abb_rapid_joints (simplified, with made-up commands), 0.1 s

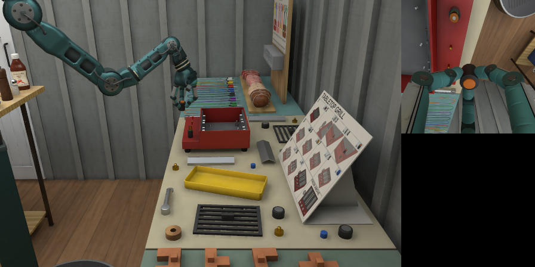R joints 10 37 85 -14 -95 -137, 590 -76 181, 0 26 -97, -60 78 20, 21, tips 0 -18 152, 17 10 152, -17 10 152. Torso joints 792. Base. Camera -117 -1259 627, 51 77 -39, 82 -57 -3
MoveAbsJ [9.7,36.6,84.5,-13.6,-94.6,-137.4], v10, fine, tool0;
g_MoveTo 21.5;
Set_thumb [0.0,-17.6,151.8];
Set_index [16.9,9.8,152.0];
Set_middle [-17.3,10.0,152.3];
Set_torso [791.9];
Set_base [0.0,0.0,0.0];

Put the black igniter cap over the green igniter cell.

MoveAbsJ [12.6,34.5,87.3,-12.4,-88.4,-153.5], v300, fine, tool0;
g_MoveTo 6.6;
Set_thumb [0.0,-4.5,145.7];
Set_index [-3.1,0.8,141.0];
Set_middle [3.7,-1.0,139.2];
